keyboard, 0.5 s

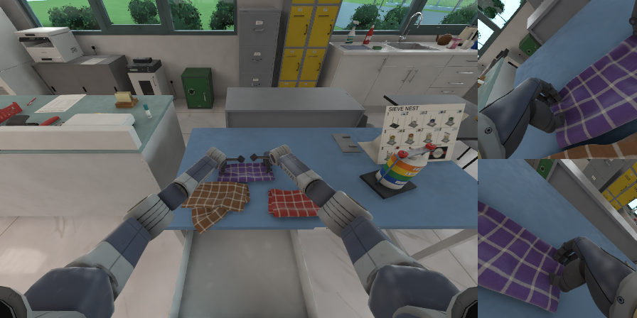R 144 662 616, -1 100 4, -3 -4 100, 30, tips 15 26 123, 21 70 124, 4 73 124, -13 71 122, -28 73 109. L -80 662 602, 0 100 4, 3 4 -100, 28, tips 15 -29 122, 21 -70 124, 4 -73 124, -13 -71 122, -27 -74 109. Base. Head 0 44. Camera 1478, 0 70 72, 100 0 0

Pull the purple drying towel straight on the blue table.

R> w2 x30 thumb 0 6 0 index 0 -6 0 middle 0 -5 0 ring 0 -7 0 little 0 -6 0 L> w1 x22 thumb 0 -1 1 index -1 4 0 middle 1 7 -1 ring 0 7 0 little 0 8 0
